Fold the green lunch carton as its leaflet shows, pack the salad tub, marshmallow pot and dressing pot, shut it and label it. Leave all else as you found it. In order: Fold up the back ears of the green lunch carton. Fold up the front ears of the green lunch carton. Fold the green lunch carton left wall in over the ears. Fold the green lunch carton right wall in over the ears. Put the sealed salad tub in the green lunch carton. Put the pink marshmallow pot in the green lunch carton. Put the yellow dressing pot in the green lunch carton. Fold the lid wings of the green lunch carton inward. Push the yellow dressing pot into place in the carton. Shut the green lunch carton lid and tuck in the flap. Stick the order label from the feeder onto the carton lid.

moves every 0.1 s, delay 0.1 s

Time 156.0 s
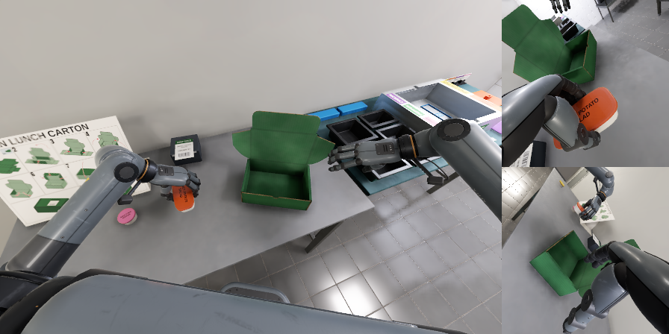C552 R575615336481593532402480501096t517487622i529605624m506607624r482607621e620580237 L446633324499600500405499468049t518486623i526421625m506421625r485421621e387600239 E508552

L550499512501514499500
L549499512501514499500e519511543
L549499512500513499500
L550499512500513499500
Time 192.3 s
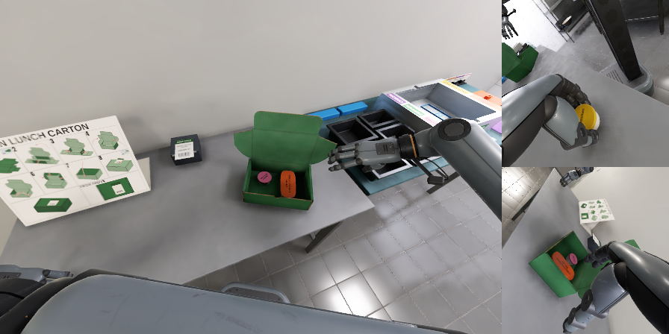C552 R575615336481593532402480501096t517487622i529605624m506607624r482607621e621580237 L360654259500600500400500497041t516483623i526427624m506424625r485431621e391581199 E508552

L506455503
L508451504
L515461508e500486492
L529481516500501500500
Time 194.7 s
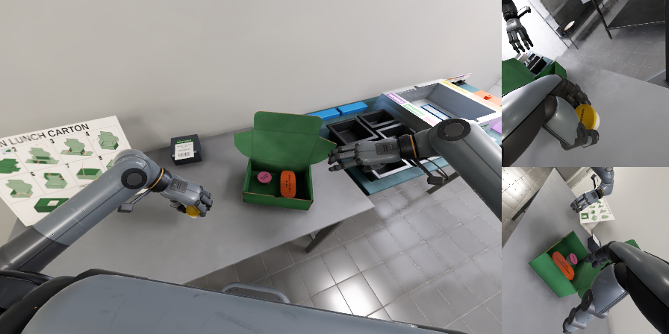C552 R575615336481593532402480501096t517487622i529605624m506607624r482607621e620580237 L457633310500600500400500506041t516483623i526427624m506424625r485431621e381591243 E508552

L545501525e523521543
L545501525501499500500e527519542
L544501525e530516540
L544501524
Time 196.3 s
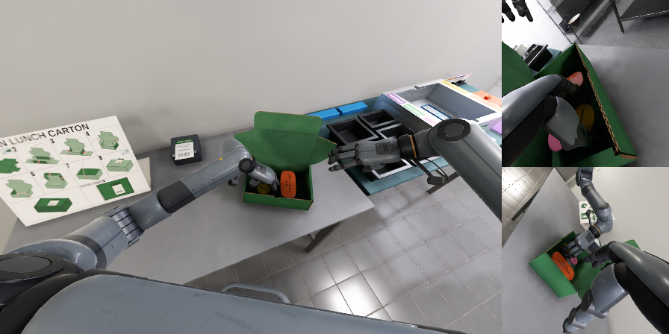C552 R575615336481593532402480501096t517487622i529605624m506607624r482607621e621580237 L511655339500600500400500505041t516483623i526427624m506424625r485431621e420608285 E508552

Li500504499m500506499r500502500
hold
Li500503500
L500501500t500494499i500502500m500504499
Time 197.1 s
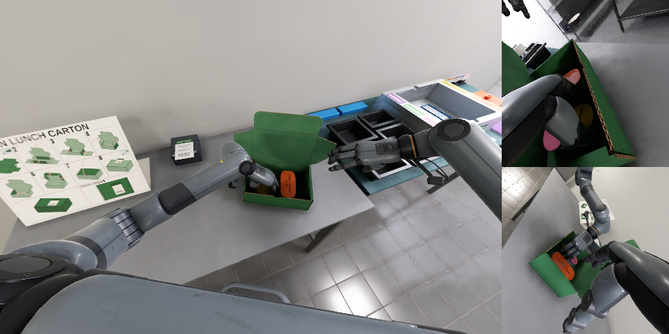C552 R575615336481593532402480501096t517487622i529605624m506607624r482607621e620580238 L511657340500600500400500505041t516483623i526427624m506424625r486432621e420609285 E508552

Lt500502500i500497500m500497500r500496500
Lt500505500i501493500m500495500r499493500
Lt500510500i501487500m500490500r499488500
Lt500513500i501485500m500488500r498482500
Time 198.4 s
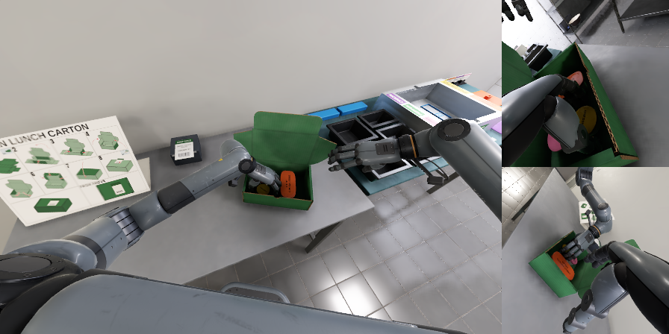C552 R575615336481593532402480501096t517487622i529605624m506607624r482607621e620580237 L511653339500600500400500505072t517498623i528409625m506409625r483409621e419608285 E508552

L499457501
L491459504502501499500
L482465507503503497500e487493501
L471471511505505495500
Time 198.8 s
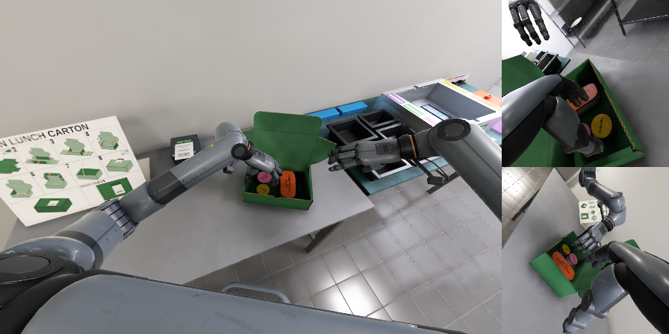C552 R575615336481593532402480501096t517487622i529605624m506607624r482607621e620580237 L508635340502600503400501506072t517498623i528409625m506409625r483409621e416605288 E508552

L462477513507506493500
L459480514508506493500
L459480514508505493500
L459479514508506493500
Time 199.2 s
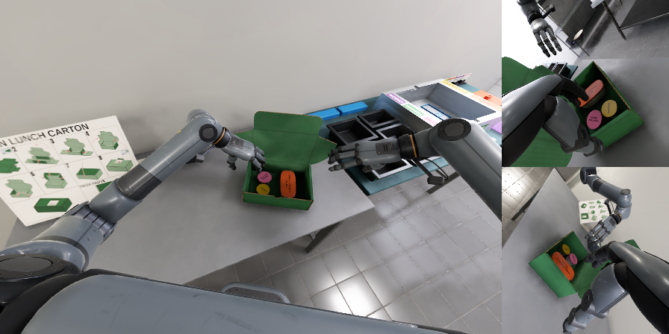C552 R575615336481593532402480501096t517487622i529605624m506607624r482607621e621580237 L493625347512598513402510516072t517498623i528409625m506409625r483409621e406601284 E508552

L459479514508506493500
L459480515508506493500
L462482514507505493500
L477488508504503496500
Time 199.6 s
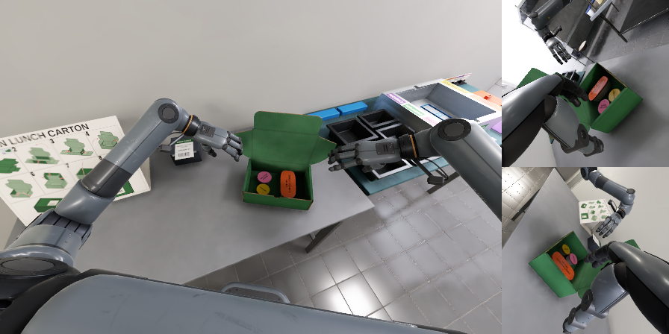C552 R575615336481593532402480501096t517487622i529605624m506607624r482607621e620580237 L475615353525594523405519526072t517498623i528409625m506409625r483409621e397598279 E508552

hold
hold
hold
hold
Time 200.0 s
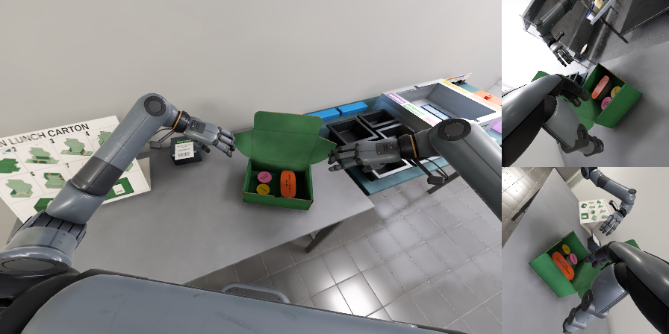C552 R575615336481593532402480501096t517487622i529605624m506607624r482607621e620580237 L471614355527593525406520528072t517498623i528409625m506409625r483409621e395597278 E508552

hold
hold
L500500500
hold
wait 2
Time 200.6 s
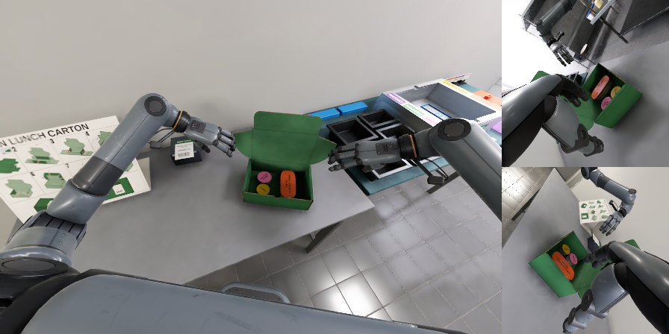C552 R575615336481593532402480501096t517487622i529605624m506607624r482607621e620580237 L471614355527593525406520528072t517498623i528409625m506409625r483409621e395596278 E508552

hold
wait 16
R499497510501494498500 L505498506503506502500t500503500i500496500m500497500r500496500
R497495519503489495500 L510495512505511504500t500509500i501491500m500491500r499491500
R495495523504487494500 L513495516506513504500t500513499i501487500m500486500r499486500
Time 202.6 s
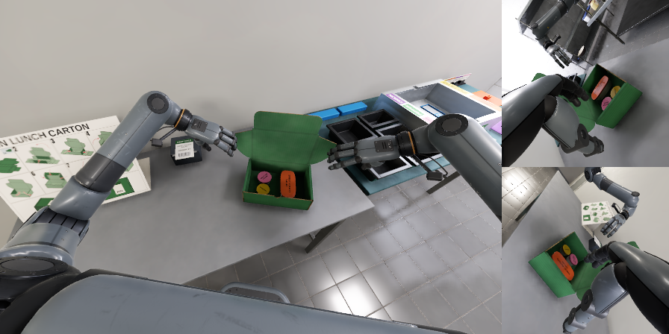C552 R575614340481593532402482495096t517487622i529605624m506607624r482607621e620580241 L473613357527593526408517534075t517499623i528407625m506407625r483407621e397596281 E508552

R493495521505486494500 L513495516506513504500t500512498i501489499m500487500r499490500
R492493518505486493500 L512494514507513505500r499493499
R491493516505487493500 L512493513507513505500i500498499r500496499
R491493517505487494500 L512493514506513504500i500499500
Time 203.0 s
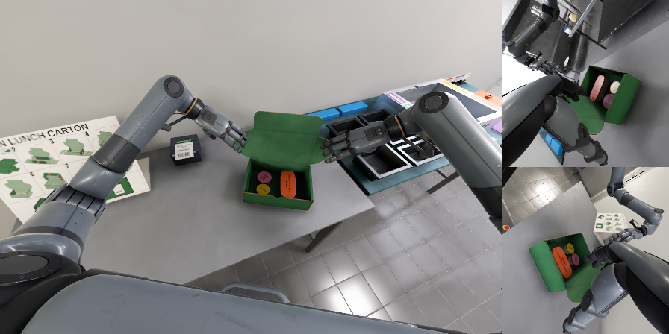C552 R571612348483592535404493473096t517487622i529605624m506607624r482607621e616580254 L478611363526592530415506553096t517512622i529395624m506393625r482395621e403592291 E508552

R492494518505487494500 L513494515506513504500r500499500
R492494519505487493500 L513495515507513505500
R493495517505488493500 L511495514507512504500
R496496510503492496500 L506496508504507502500
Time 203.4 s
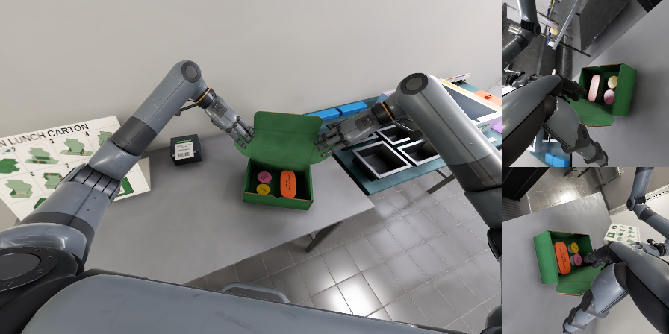C552 R568609356485591539411505454096t517487622i529605624m506607624r482607621e611578265 L484608370526591534428495569096t517513622i529394623m506393625r482393621e410587300 E508552

L502498502501502501500
R499499499
hold
hold
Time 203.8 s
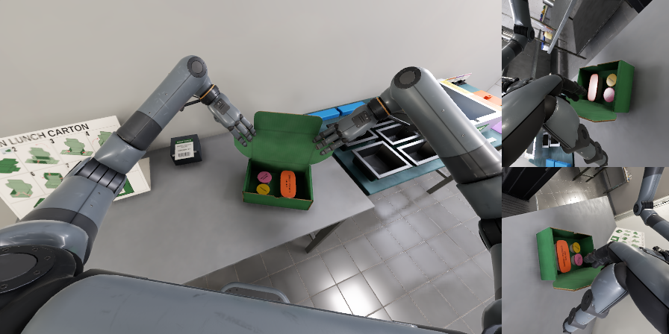C552 R567608358485591540414508450096t517487622i529605624m506607624r482607621e610577270 L485607371526590534431492572096t517513622i529394623m506393625r482393621e413585303 E508552

hold
R500500499
R500498497
L500499499
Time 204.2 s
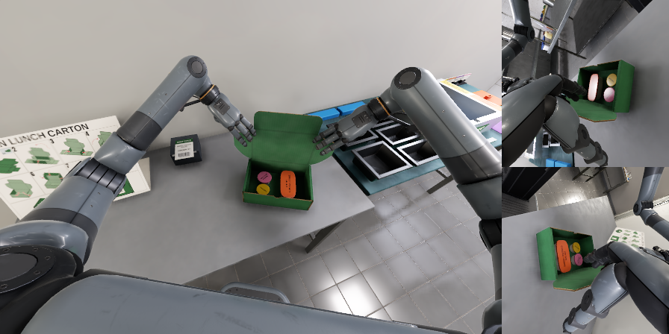C552 R567608358485591540413507450096t517487622i529605624m506607624r482607621e610577269 L485607371526590534431492572096t517513622i529394623m506393625r482393621e413585303 E508552

hold
hold
hold
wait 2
R490503502 L510503499
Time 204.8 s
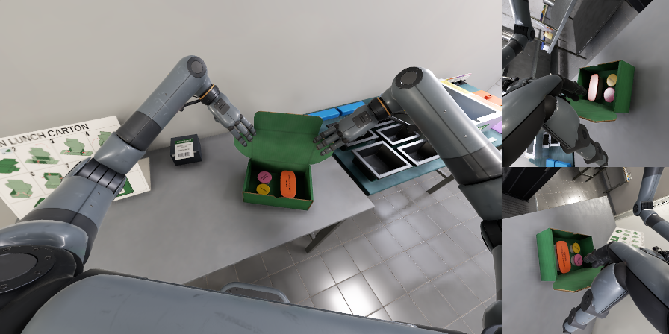C552 R567608357485591540413507450096t517487622i529605624m506607624r482607621e610577269 L485607371526590534431492572096t517513622i529394623m506393625r482393621e413585303 E508552

R480505505501499500500 L520506499500501500500
R477506506 L524507500
R477507505500501500500 L524507499
R479512501500507500500 L520512495500493500500
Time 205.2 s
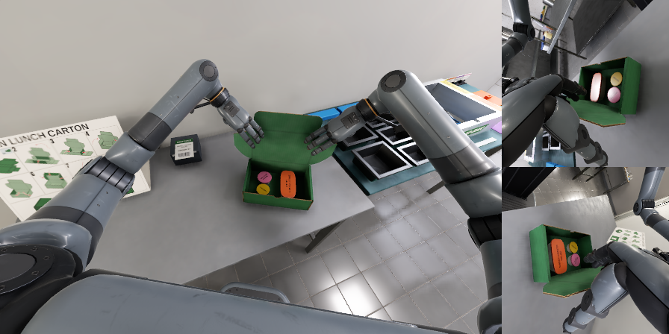C552 R559610359485590540414508450096t517487622i529605624m506607624r482607621e608579271 L493610371526590534431493572096t517513622i529394623m506393625r482393621e417586305 E508552

R483515497500514500500 L515515492501486500500
R489510493500518500500e508507483 L509510489501482500500
R493503491501518500500e511503481 L504502490500482500500
R495501490501518500500 L501500490500482500500
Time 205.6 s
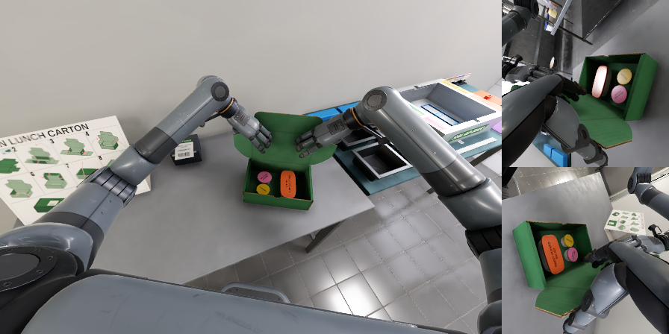C552 R553615358494591542405508470096t516486621i529605624m506607624r482607621e608582268 L499614367518590539418492556096t516513621i529394623m506393625r482393621e417591301 E508552

R496500490500517501500t501502501 L501500491500482500500
R497500493500510501500 L501500495500488500500
Rt503503501 Lt502499501
R500501501500501500500 Lt503498501r500502501
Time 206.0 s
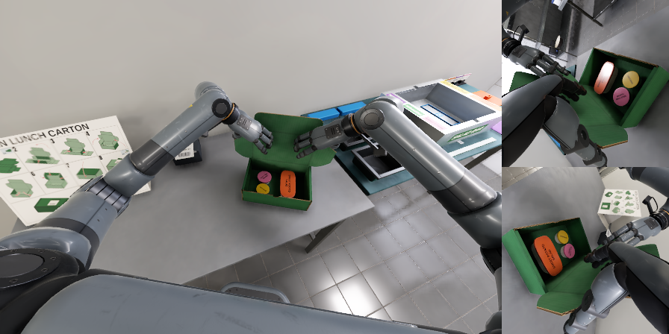C552 R552615355502590543401508488096t515485621i529605624m506607624r482607621e611583262 L499614364510590542408492540096t515514621i529394623m506393625r482392620e413594297 E508552

R500501501t503504502
Rt503505502r500500501 L500501501
Rt503506502 Lt503497501r500503501
Rt503505502 Lt503497501
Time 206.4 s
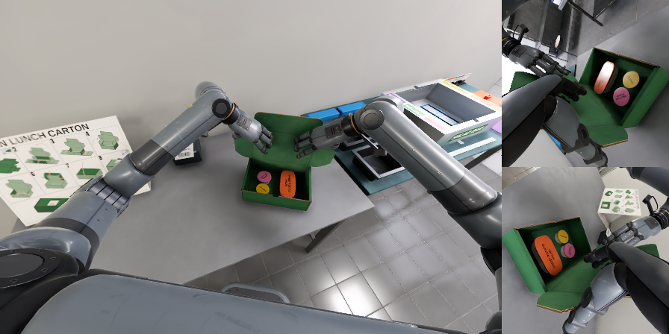C552 R552615355502590543401508488096t516485621i529605624m506607624r482608621e611583262 L499614364510590542409492540096t516514621i529394623m506393625r482392621e413594297 E508552

Rt503506502
Rr500499500 Lt503497501
Lt503497501
Rt502506502 Lt503496501r500503501
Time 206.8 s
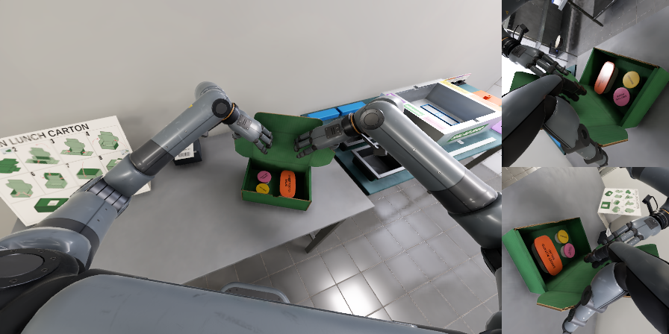C552 R552615355502590543401508488096t517486621i529605624m506607624r482608621e611583262 L499614364510590542409492540096t517513622i529394623m506393625r482392621e413594297 E508552

Rr500499500
Rt501505502 Lt502496501
Rt501503501 Lt502497500
Rt500505501i500499500m500499500r500498500 Lt501497501i500502501m500501500r500503500
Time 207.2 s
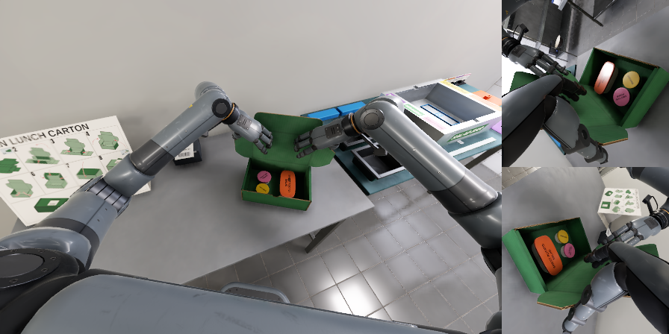C552 R552615355503590543401508488096t518487621i529605624m506607624r482607621e611583262 L499614364510590542409492540096t518510622i529394623m506393625r482393621e413594298 E508552

R497502499500504501500t500504502i499494501m500493500r501493500 L502501502500498500500t499494502i499510501m500506499r501507500
R495502495500511501500i499489501m500488501r501488500 L504501502500496500500t499495502i498516501m500512500r501512500
R493503494500513500500t500505502i499490499m500487500r501488500 L505501500500494499500i499511501m500512500r501513500
R493502496500510500500m500488500r501488500 L506501498500493499500t500496501i499509500m500513500r501513500
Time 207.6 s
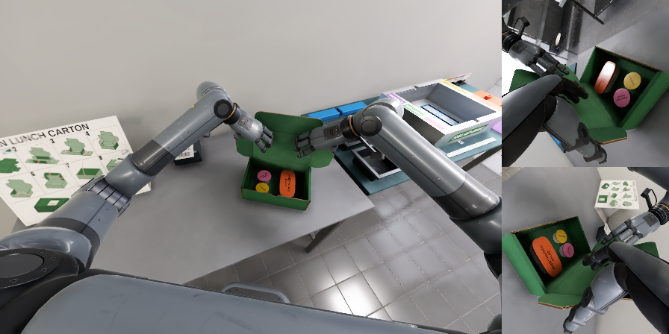C552 R551615353507590542400508498093t516488622i528595626m506599625r483599621e612584260 L500614364509590542407492537088t516509623i528407625m506401624r483399621e414594297 E508552

R494501498500508501500t501500500i499494499m500488500r501487500 L506501497500492500500i499511500m500512500r501513500
R494501498500508500500t501499500i499490500m500488500r501488500 L506501497500491500500m500512500r501513501
R494501499500508500500i499493500m500495500r501488500 L506501497500492500500t501493502i500499500m500499500r501507501
R494500499501508500500i500495500m500495500r500495500 L505501497501492500500t502482503i500500501m500499500
